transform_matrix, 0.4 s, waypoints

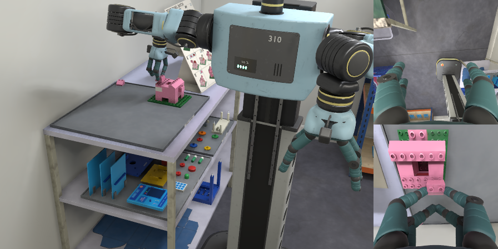R -245 -543 126, 1 -12 -99, 100 4 0, 25, tips 19 -20 130, 19 21 131, -19 5 126, -19 -5 126. L 504 236 311, 0 0 -100, 0 -100 0, 112, tips 19 66 131, 19 -66 131, -19 -66 131, -19 66 131. Base. Camera 1195 274 728, -81 -37 -45, -43 90 2
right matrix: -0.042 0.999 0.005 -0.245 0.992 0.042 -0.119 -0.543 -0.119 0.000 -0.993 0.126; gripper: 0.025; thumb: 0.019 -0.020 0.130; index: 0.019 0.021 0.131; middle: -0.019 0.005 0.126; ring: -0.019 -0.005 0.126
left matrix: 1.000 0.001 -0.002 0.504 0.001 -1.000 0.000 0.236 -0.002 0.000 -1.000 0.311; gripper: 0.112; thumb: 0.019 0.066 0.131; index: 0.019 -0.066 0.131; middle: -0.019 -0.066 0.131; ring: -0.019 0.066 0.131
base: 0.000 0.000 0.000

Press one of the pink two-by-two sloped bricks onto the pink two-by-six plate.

right matrix: -0.042 0.999 0.002 -0.245 0.992 0.042 -0.120 -0.543 -0.120 -0.003 -0.993 0.121; gripper: 0.010; thumb: 0.019 0.003 0.120; index: 0.019 -0.014 0.112; middle: -0.019 -0.012 0.115; ring: -0.019 0.012 0.116
left matrix: 1.000 0.001 -0.001 0.504 0.001 -1.000 0.000 0.236 -0.001 0.000 -1.000 0.311
